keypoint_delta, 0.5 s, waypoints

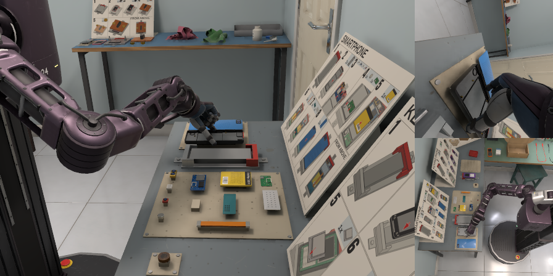R 2 412 930, 57 82 -3, 6 0 100, 48, tips 13 -3 105, 13 79 107, 5 36 57, -8 34 52, -18 33 47. Base. Camera 1234, -1 41 91, 100 4 0

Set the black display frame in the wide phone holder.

R501478488501500516499500485t501515501i500488501m501501496r500501496l500501497 B500500500
